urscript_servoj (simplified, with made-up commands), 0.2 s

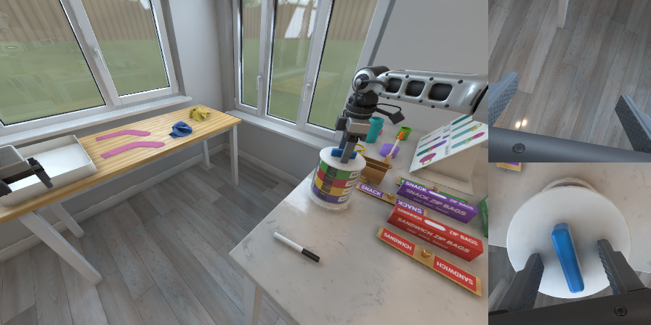R joints 115 62 -120 73 -77 87 133, 483 -458 1067, 0 0 -100, -81 58 0, 60. L joints 101 60 -97 100 -112 85 78, 528 366 1085, 38 29 -88, 61 -79 0, 106. Torso joints 479. Base. Head -17 36. Camera 124 -26 1368, 78 -24 -58, -30 -95 0
right: servoj([2.0079, 1.0791, -2.0915, 1.2712, -1.3385, 1.5100, 2.3233])
right: rq_move(117)
left: servoj([1.7576, 1.0522, -1.6987, 1.7398, -1.9631, 1.4755, 1.3603])
left: rq_move(10)
set_torso([0.479])
set_base([0.000, 0.000, 0.0000])
set_head([-0.3014, 0.6200])

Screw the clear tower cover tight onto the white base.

right: servoj([2.0113, 1.0786, -2.0901, 1.2701, -1.3382, 1.5149, 2.3233])
set_base([0.000, 0.000, -0.0001])
set_head([-0.3002, 0.6200])
